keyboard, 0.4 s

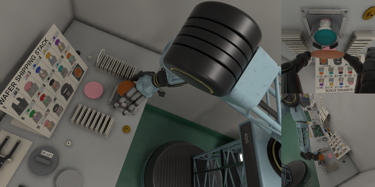R 108 873 451, -55 82 15, -35 -6 -94, 96, tips 0 -63 176, 30 117 164, 0 57 178, -30 116 164. Camera 1008, 17 88 44, 98 -19 0

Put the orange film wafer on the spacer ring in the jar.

> d5 f23 w2 i3 q4 l1 x14
